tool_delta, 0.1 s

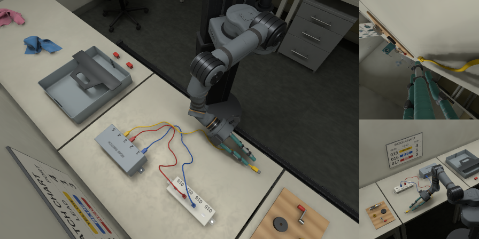R 273 856 272, 72 34 -60, -26 94 22, 32. Base. Camera 899, -2 88 48, 100 2 0

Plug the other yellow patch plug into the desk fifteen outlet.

R502500506500500500495 B500500500
